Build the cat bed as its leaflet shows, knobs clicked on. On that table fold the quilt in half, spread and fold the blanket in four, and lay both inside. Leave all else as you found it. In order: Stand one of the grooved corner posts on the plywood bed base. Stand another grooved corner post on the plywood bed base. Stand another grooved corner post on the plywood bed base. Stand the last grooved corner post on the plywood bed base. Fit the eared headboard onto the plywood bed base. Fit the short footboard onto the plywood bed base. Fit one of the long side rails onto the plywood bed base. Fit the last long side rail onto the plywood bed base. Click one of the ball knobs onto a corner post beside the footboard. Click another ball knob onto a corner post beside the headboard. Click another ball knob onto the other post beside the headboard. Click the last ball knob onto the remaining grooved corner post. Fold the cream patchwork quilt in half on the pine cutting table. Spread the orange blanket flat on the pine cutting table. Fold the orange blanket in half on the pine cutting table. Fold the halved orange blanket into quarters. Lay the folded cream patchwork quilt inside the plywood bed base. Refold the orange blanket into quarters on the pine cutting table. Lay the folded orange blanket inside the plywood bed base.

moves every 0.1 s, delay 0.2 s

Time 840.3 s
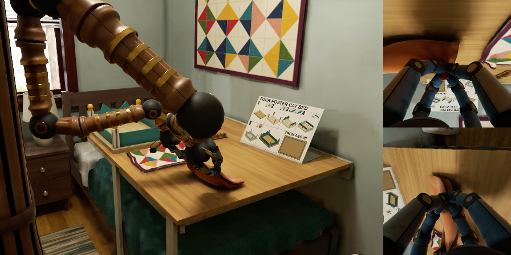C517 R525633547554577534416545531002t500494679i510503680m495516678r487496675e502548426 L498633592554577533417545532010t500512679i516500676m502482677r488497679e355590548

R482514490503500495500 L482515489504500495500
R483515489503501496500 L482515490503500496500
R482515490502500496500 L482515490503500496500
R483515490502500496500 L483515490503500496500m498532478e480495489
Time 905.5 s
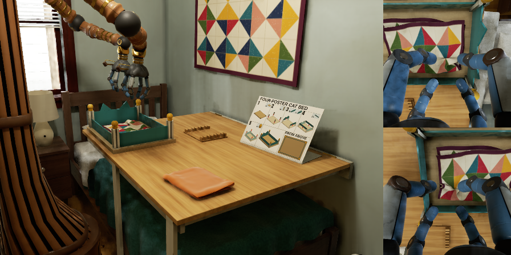C517 R423589707489599493522509597062t500459679i541500678m500541679r459500678e433495611 L392589759489599493403491524062t500540679i541500679m500459679r459500679e313492814

R499517500e501515502 L499517499e502516500
R499523500e501519502 L499523499e502519500
R499526499e500521502 L499526500e502521499
R499525499e500520502 L499525500e502521499
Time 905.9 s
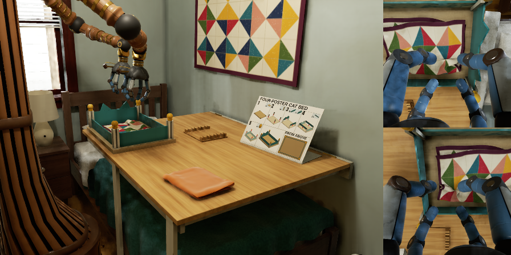C517 R423595708489599493522509597062t500459679i541500678m500541679r459500678e432501612 L392595759489599493403491524062t500540679i541500679m500459679r459500679e313499814

R499522499e501519502 L499522499e502519500
R499520499e501519501 L499520499e502518501
R499519499e501519501 L499519500e502518501
R499519499e502518502 L499519500e502518501
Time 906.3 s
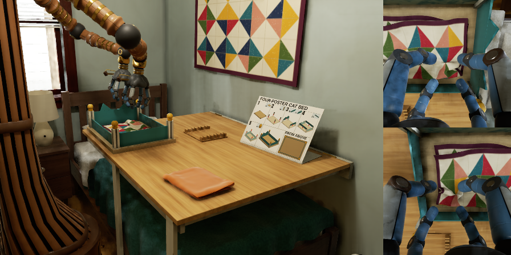C517 R423606708489599493522510597062t500459679i541500678m500541679r459500678e432511612 L392605759489599493403491524062t500540679i541500679m500459679r459500679e313508813

R500520500e502518502 L499520500e502519500
R500521500e501519502 L499521499e502519500
R499520499e501519501 L499521499e502519500
R499519499e502518501 L499519500e502518501
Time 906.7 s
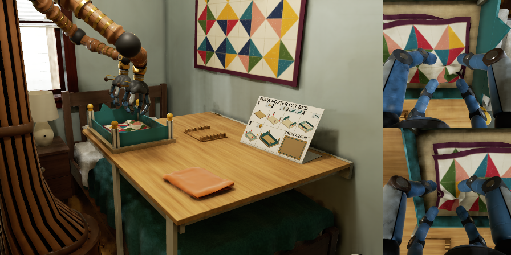C517 R423614708489599493522509597062t500459679i541500678m500541679r459500678e432520612 L392614759489599493403491524062t500540679i541500679m500459679r459500679e313517813

R499515500e503516501 L499515500e502516502
R499509500e503510501 L499508500e502510502
hold
hold
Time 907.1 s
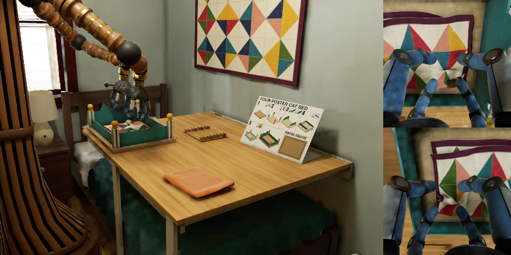C517 R423622708489599493522509597062t500459679i541500678m500541679r459500678e433527611 L392622759489599493403491524062t500540679i541500679m500459679r459500679e313524814

hold
hold
hold
R498501499501500500500t500505500i495500500m500494499r504500500 L501503501502500498500t500495500i495500500m500506500r506500500
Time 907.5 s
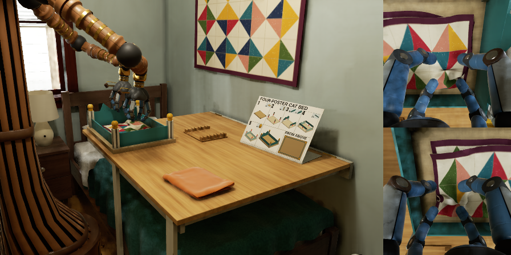C517 R423622708489599493522509597062t500459679i541500678m500541679r459500678e433527611 L392621759489599493403491524062t500540679i541500679m500459679r459500679e313524814

R497501497502500500500t500511500i490500501m500488500r510500501 L502504504504501497500t500489500i489500500m500511500r512500500
R497502496503500500500t500512500i489500500m500488500r511500500 L503505506507501495500t500488500i489500500m500512500r513500500
R497502495504500500500t500512500i488500500m500488500r512500500 L505507509510501493500t500488500i488500500m500513500r513500500
R496502494506501500500t500512500i487500500m500487500r513500500 L507509511513502491500t500488500i488500500m500513500r514500499
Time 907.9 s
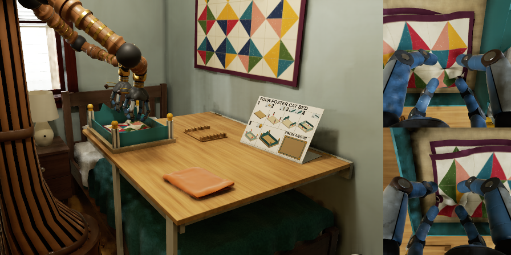C517 R422622707489599495523507597047t500467679i535500679m500533679r465500679e432528609 L393623761492600497403493524047t500533679i534500679m500466679r466500680e313524814

R496502494506501500500t500508500i488500500m500492500r512500500 L508511513514502490500t500495500i488500500m500511499r507500499
R495503493506500501500t500505500i494500500m500494500r506500500 L508511513514502490500t500495500i494500500m500507499r507500499
R495503493506500501500t500501500i498500499m500497499r502500499 L508511513515502490500t500499500i498500499m500502499r502500499e508499498
R496503494506501500500t500504498i494500497m500493497r506500497 L508511512515502490500t500494498i494500497m500506497r508500497
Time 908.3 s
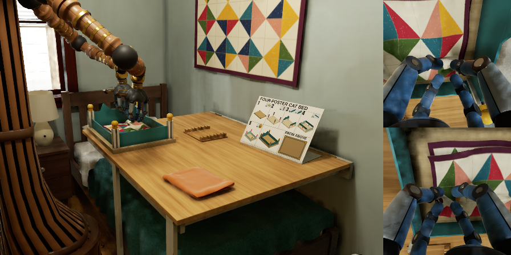C517 R421623705489599503523500597022t500480679i521500680m500521679r479500679e428529600 L397627767506599516403501526022t500521679i521500679m500480679r479500679e313525813

R495504495506501500500t500502500i498500500m500498500r503500500 L507511512515502490500t500498500i498500500m500501500r501500500
R495504495506500500500t500503498i496500498m500496498r504500498 L506511511515502490500t500497498i495500498m500504498r504500498
R495504495506500500500t500505497i493500496m500493496r507500496 L506512510514502490500t500495497i491500496m500508496r508500496
R494505494504500500500t500499501i500500501m500501501r499500501 L506515511510502493500t500501501i501500501m500499501r498500501
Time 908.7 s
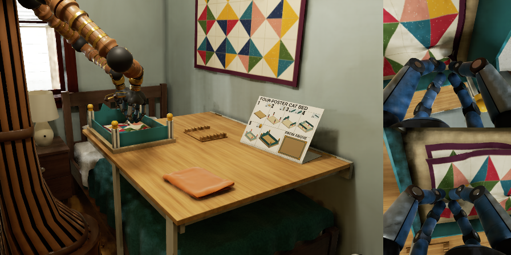C517 R419624703489599512524491597014t500483678i517500678m500517678r483500678e424531592 L402631773521591536405510530014t500517678i517500678m500483678r484500678e316527811

R492507494502500500500 L507519513505501496500
R492509495 L506520511r495500503
R493509496 L503519509
R495508497m500501500 L502515506
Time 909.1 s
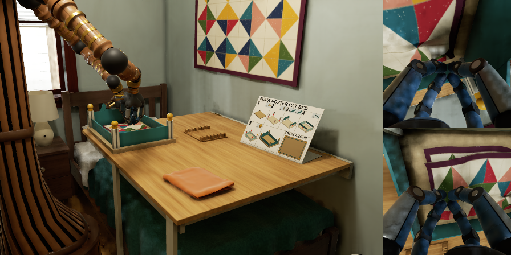C517 R417626701489598518524485596014t500483679i517500679m500516679r483500678e421532587 L406638778529584546407514533014t500517679i516500678m500484678r484500678e317530807

R496506498 L501511503e504499498
R497503498
L499502500
hold
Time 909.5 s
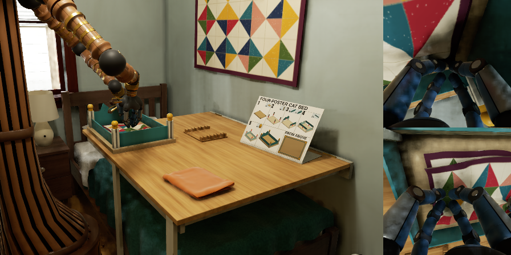C517 R415629700489598518524485596016t500482679i517500679m500517679r482500679e420533587 L407643781530584546407514533015t500518679i517500679m500483678r482500679e318531806

hold
L499502501
L499504501
L499505500
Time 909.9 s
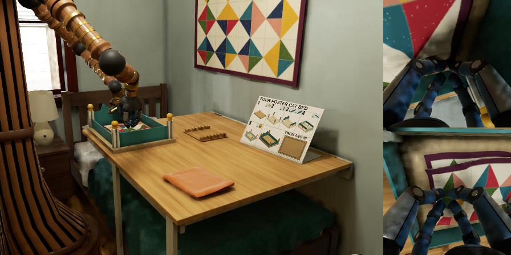C517 R415629700489598518524485596016t500482679i517500679m500517679r482500679e420533587 L407643781530584546407515533015t500518679i517500679m500483678r482500679e318531806

L499505500
hold
L499502501
Li503500501
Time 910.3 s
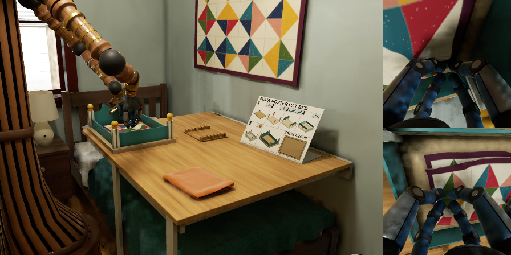C517 R415629700489598518524485596016t500482679i517500679m500517679r482500679e420533587 L407645781530584546407515534015t500518679i516500678m500483678r482500679e318532805

hold
Li504500502
L499502501
L499503501i504500502
Li504500502
Li505500502
hold
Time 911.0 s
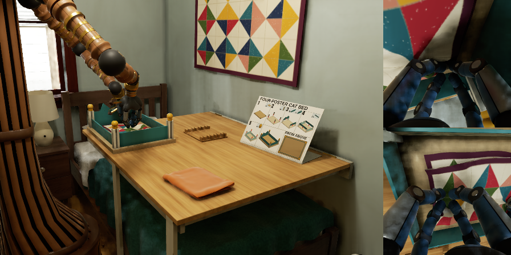C517 R415629700489598518524485596016t500482679i517500679m500517679r482500679e420533587 L407645781530584546407515534015t500518679i516500678m500483678r482500679e318532805

Li506501503
hold
L501502502i507501503
L503502504
L504503505i507500503
L504503505
L504502505i507499504
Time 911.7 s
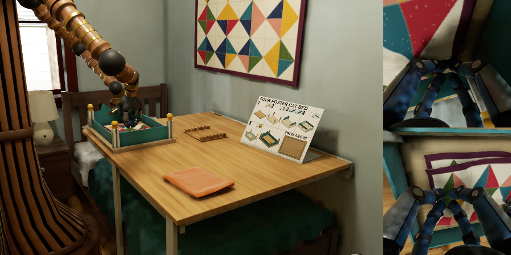C517 R415629699489598518524485596016t500482679i517500679m500517679r482500679e420533587 L408645782529584546407514534015t500518679i516501678m500483678r482500679e319532805

L504502505i508499504
L504503505
L504503505
L504503505
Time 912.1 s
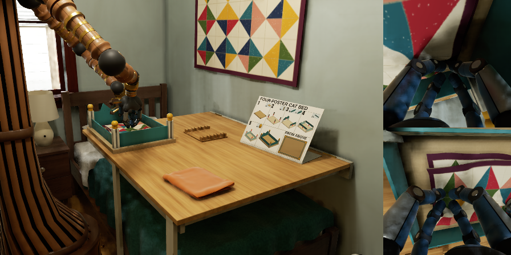C517 R415629700489598518524485596016t500482679i517500679m500517679r482500679e420533587 L410645783529584545407514534015t500518679i517501679m500483678r482500679e320531805

L503503505i508498503
L502503504
hold
hold
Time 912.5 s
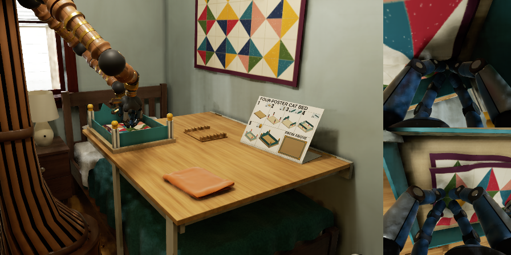C517 R415629699489598518524485596016t500482679i517500679m500517679r482500679e420533587 L412645784529584546407514534015t500518679i517500679m500483678r482500679e320531804

hold
L499498500t500505500i514499503m500494500r494500500
L498493499t500511500i522499503m500488500r489500500
L497488496t500516500i528499501m500484500r484500500e502493506
L496483493t500517500i530500499m500482501r482500500
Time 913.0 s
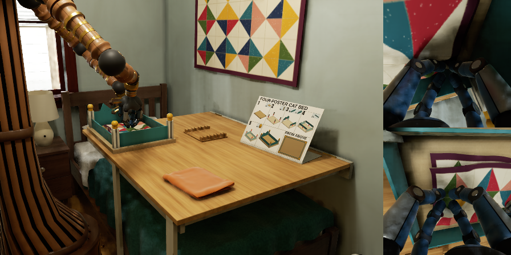C517 R415629700489598518524485596016t500482679i517500679m500517679r482500679e420533587 L412644784530584546407515534021t500521679i522499679m500480678r480500679e320531805

L496483491497500502500t500517500i530500497m500481501r481500500
L495485490492499505500t500513499i516501498m500485500r485500500
L495487489489498507500t500508500i499501500m500491500
L496488490487498507500i490501501
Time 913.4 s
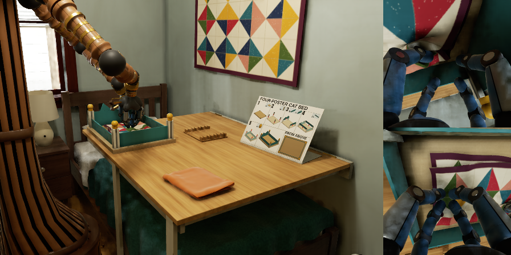C517 R415629700489598518524486596016t500482679i517500679m500518679r482500679e420533587 L410637781528586543407514533063t500542679i556499678m500459679r459500678e319527809

L496488489486498507500i490500501
L495488488486498508500e501489508
L495488486486498508500e503490506
L495488486487498507500
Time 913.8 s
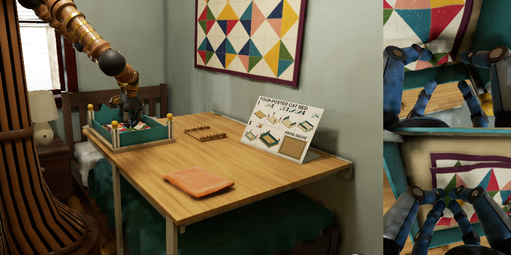C517 R415629700489598518524486596016t500482679i517500679m500518679r482500679e420533587 L408632775516595526404509528074t500547679i549500679m500453679r453500678e318523812

L495488488488498507500
L496490490489499506500
L497493492491499505500
L497496495494499503500
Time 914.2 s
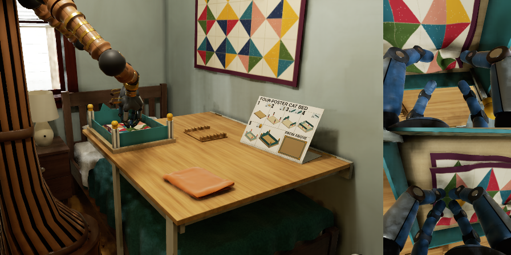C517 R415629700489598518524486596016t500482679i517500679m500517679r482500679e420533587 L406627769505600508403503524074t500547679i548500679m500453679r453500679e318522814

L498498497
L499500499499500501500
hold
hold
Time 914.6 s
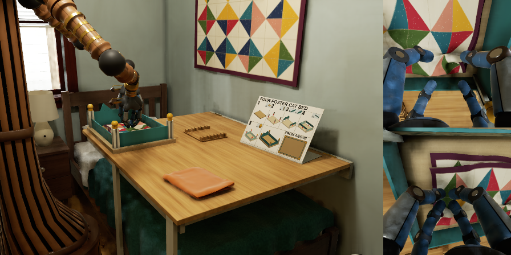C517 R415629700489598518524486596016t500482679i517500679m500518679r482500679e420533587 L405625767501600501403501523074t500547679i548500679m500453679r453500679e317522814

hold
hold
L498501501
hold
hold
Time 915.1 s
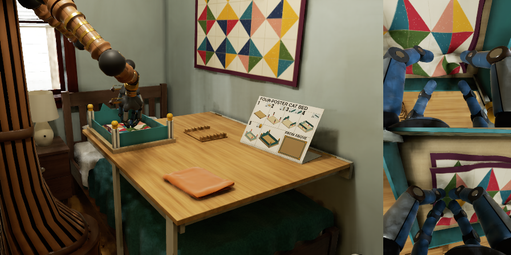C517 R415629700489598518524486596016t500482679i517500679m500517679r482500679e420533587 L405625767500600501403500523074t500547679i548500679m500453679r453500679e318522814

hold
L500505501t500502500i502500500m500498500r498500500
L502511503
L504516505m500498500
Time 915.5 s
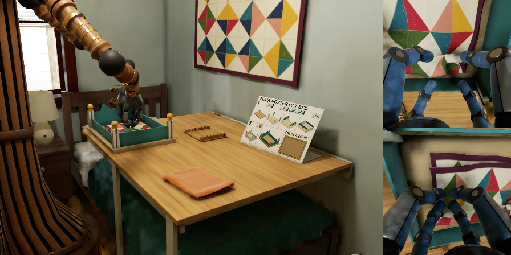C517 R415629700489598518524486596016t500482679i517500679m500517679r482500679e420533587 L405626767500600501403500523075t500548679i548500679m500453679r452500679e318522813

L505520506
L504522506499500500500e507505493
L504523505e507505493
L503523504e506506492
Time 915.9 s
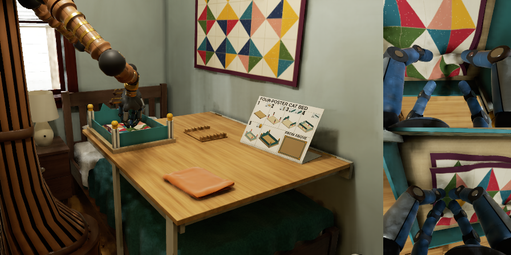C517 R415629700489598518524486596016t500482679i517500679m500518679r482500679e420533587 L407634770500600500403500523078t500549679i549500679m500451679r451500679e320525810

L502523503e505507492
L501518502e504506493
L500513501e503504495
L499507501e502501498
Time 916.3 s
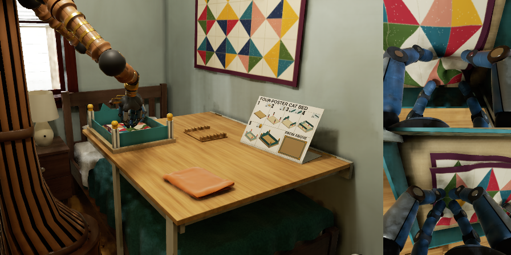C517 R415629700489598518524486596016t500482679i517500679m500518679r482500679e420533587 L409644771499600500403500523078t500549679i550500679m500451679r451500679e322528806

L499503500
hold
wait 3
L499500499
hold
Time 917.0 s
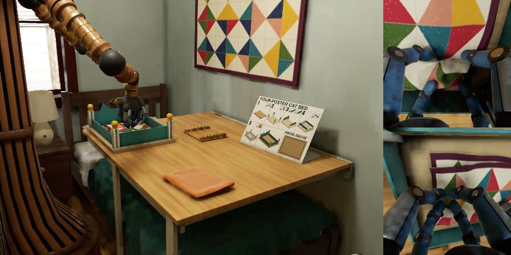C517 R415629700489598518524486596016t500482679i517500679m500518679r482500679e420533587 L409645771500600500403500523078t500549679i550500679m500451679r451500679e322529806

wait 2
L499503500
L499505500
L499505500
L499505500
hold
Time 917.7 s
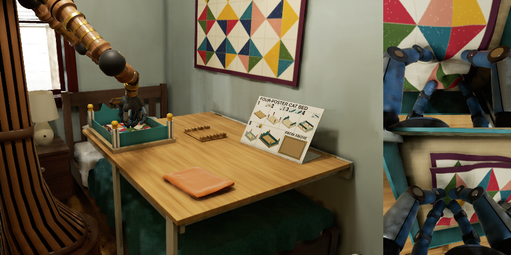C517 R415629700489598518524486596016t500482679i517500679m500518679r482500679e420533587 L409646771500600500403500523078t500549679i549500679m500451679r451500678e322530805

hold
hold
L499504500r499500501
Lm500499500
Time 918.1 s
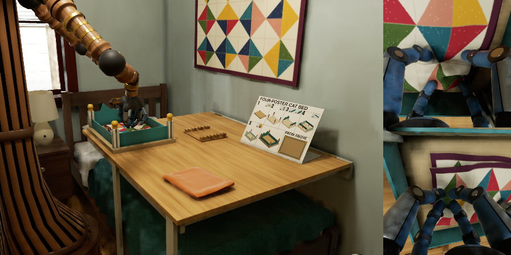C517 R415629700489598518524485596016t500482679i517500679m500518679r482500679e420533587 L409647771500600500403500523078t500549679i549500679m500451679r451500678e322530805

hold
L499504500
Li499500500
Lm500498501
Lt500503500i503500500m500495501r496500501
L498504499t500510500i509500501m500488501r489500501
L497504498t500517499i517499500m500480500r481500500
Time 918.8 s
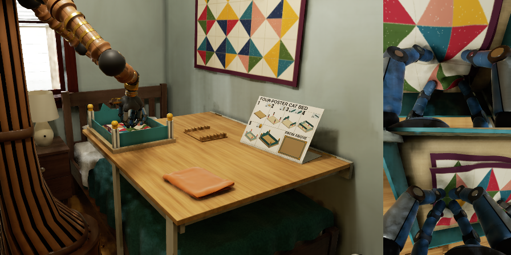C517 R415629700489598518524485596016t500482679i517500679m500518679r482500679e420533587 L409647771500600500403500523079t500550679i550500679m500451678r451500679e323530805

L496504498t500524499i525499500m500474500r473499500
L495503499t500525499i529500499m500471499r471499499
L495503498t500520499i525500499m500476499r474500499
L496503498t500512499i520501498m500482498r483501498
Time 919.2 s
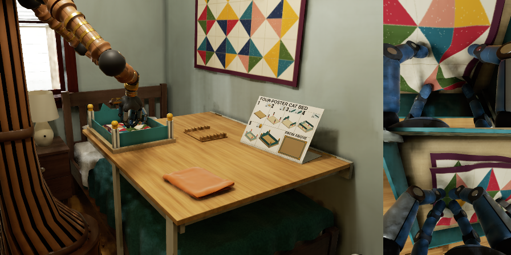C517 R415629700489598518524485596016t500482679i517500679m500517679r482500679e420533587 L408647771500600500403500523123t500573678i567499678m500430678r429499679e322530805

L496503497t500503500i505501500m500496500r501501500
L496502497t500486501i481500500m500522500r522500500
L496501497t500473499i463499496m500540497r538500497
L496502499t500467496i455500491m500546492r543500493
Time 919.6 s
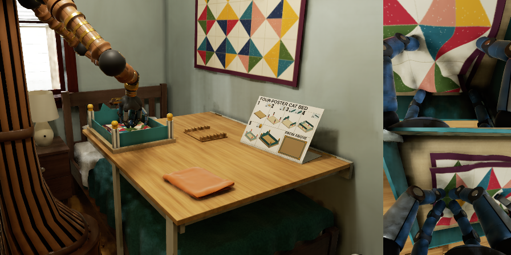C517 R415629700489598518524486596016t500482679i517500679m500517679r482500679e420533587 L407648770500600500403500523139t500579678i576500678m500420678r422500678e321531805

L497502499t500475496i468500493m500532493
L497501499t500485498i485500498m500514498r514500498
L497501499t500494501i498500503m500501502r501500502
L497501499t500498502i503500504m500496504r496500504
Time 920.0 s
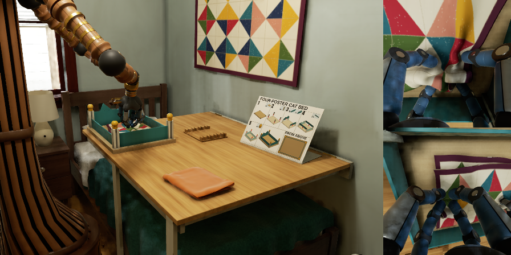C517 R415629700489598518524485596016t500482679i517500679m500518679r482500679e420533587 L406648769500600500403500523064t500547674i535500671m500463672r461500672e321531805

L497501498t500500503i504500504m500496504r495500504
L497501498t500501502i504500503m500496503r495500503
Li503500503
L498502499t500501501m500498501r498500501
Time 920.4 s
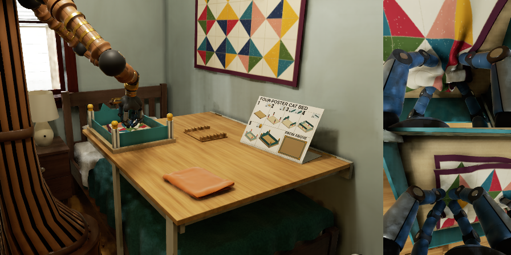C517 R415629700489598518524485596016t500482679i517500679m500518679r482500679e420533587 L405648769500600500403500523064t500543677i537500676m500459677r457500677e320531805

Lt500502502i502500502m500498501r498500501
Li503500501
Lm500499501
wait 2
Li502500502
L498502499m500499501
L498499499t500505501i507500502m500496501r496500501
L499496499t500509501i513500501m500491501r493500501
L499495499t500511501i515500501m500490500r491500501
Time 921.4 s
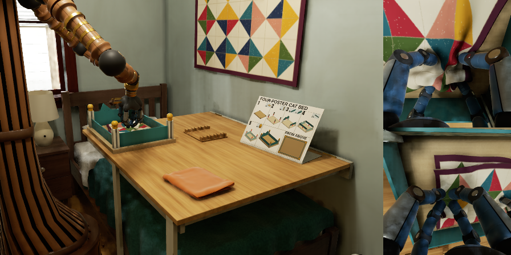C517 R415629700489598518524486596016t500482679i517500679m500518679r482500679e420533587 L405647769500600500403500523067t500543678i538500678m500457678r455500678e319531805

L499495500i512500500m500492500
Li506500500
hold
hold
